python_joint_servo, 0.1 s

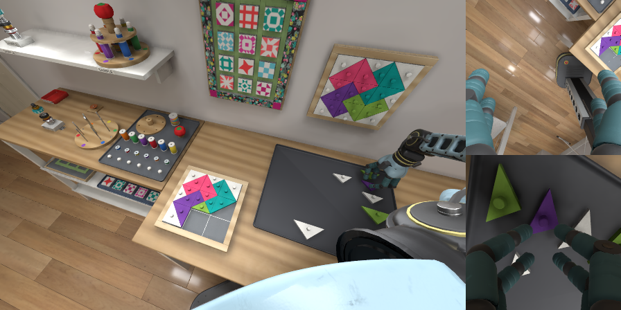R joints 44 89 -92 58 -54 53 -31, 267 -667 52, 3 10 -99, -97 25 0, 22, tips 19 -19 131, 19 19 131, -19 19 131, -19 -19 131. L joints 149 45 -131 64 -58 112 -80, 472 389 553, 0 0 -100, 0 -100 0, 112, tips 19 66 131, 19 -66 131, -19 -66 131, -19 66 131. Torso joints 812. Base. Head -21 52. Camera 123 -28 685, 57 -22 -79, -36 -93 0
right.servo_j([0.772, 1.551, -1.604, 1.018, -0.947, 0.927, -0.534])
right.gripper.move(0.022)
right.move_thumb(0.019, -0.019, 0.131)
right.move_index(0.019, 0.019, 0.131)
right.move_middle(-0.019, 0.019, 0.131)
right.move_ring(-0.019, -0.019, 0.131)
left.servo_j([2.598, 0.794, -2.286, 1.120, -1.018, 1.951, -1.392])
left.gripper.move(0.112)
left.move_thumb(0.019, 0.066, 0.131)
left.move_index(0.019, -0.066, 0.131)
left.move_middle(-0.019, -0.066, 0.131)
left.move_ring(-0.019, 0.066, 0.131)
torso.move(0.812)
base.move(0.000, 0.000, 0.000)
head.move(-0.368, 0.908)

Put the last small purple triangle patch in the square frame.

right.servo_j([0.772, 1.553, -1.603, 1.027, -0.952, 0.924, -0.527])
right.move_middle(-0.019, 0.018, 0.131)
